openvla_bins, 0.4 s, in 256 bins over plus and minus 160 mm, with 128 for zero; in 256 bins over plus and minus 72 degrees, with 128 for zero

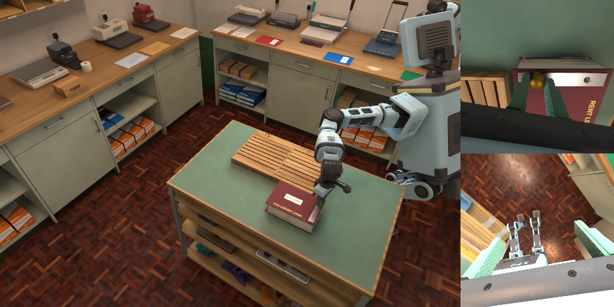R 1071 -611 1700, 0 73 69, 90 -31 32, 110. L 402 212 1331, 1 73 68, -71 49 -51, 24. Base. Camera 1166, 0 -72 -69

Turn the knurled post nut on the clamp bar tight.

128 128 128 128 128 128 255 128 128 128 129 190 186 37 128 128 128
